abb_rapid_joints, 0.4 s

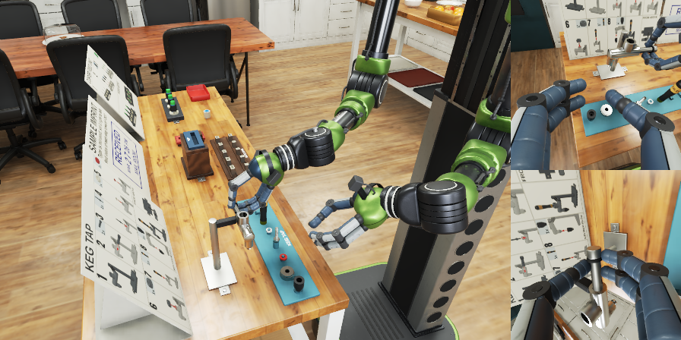R joints -42 7 87 -74 -41 -103, 598 77 153, 67 5 -74, -74 -2 -67, 10, tips 0 -14 145, 12 15 146, -12 12 146. L joints 33 -17 118 67 -97 31, 472 250 199, 82 -23 -53, -27 -96 0, 23, tips 0 21 146, 12 -20 146, -12 -20 146. Torso joints 798. Base. Camera 738 747 735, -22 -79 -57, -96 28 -1
T_ROB_R: MoveAbsJ [-42.0,6.6,86.6,-73.9,-40.5,-103.0], vmax, fine, tool0;
T_ROB_R: g_MoveTo 10.4;
T_ROB_R: Set_thumb [0.0,-14.0,144.6];
T_ROB_R: Set_index [11.5,14.6,146.4];
T_ROB_R: Set_middle [-11.5,12.3,146.3];
T_ROB_L: MoveAbsJ [33.0,-16.8,117.9,66.9,-97.4,30.7], vmax, fine, tool0;
T_ROB_L: g_MoveTo 23.3;
T_ROB_L: Set_thumb [0.0,20.5,145.5];
T_ROB_L: Set_index [11.5,-19.9,146.5];
T_ROB_L: Set_middle [-11.5,-19.9,146.5];
Set_torso [797.5];
Set_base [0.0,0.0,0.0];

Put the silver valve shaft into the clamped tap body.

T_ROB_R: MoveAbsJ [-44.3,7.2,84.1,-82.2,-44.1,-98.2], vmax, fine, tool0;
T_ROB_R: g_MoveTo 0.0;
T_ROB_R: Set_thumb [0.0,-3.0,140.6];
T_ROB_R: Set_index [11.5,4.7,143.4];
T_ROB_R: Set_middle [-11.5,3.2,142.3];
T_ROB_L: g_MoveTo 23.5;
T_ROB_L: Set_thumb [0.0,20.5,145.3];
T_ROB_L: Set_index [11.5,-20.3,146.6];
T_ROB_L: Set_middle [-11.5,-20.3,146.6];
Set_base [0.0,0.1,0.0];
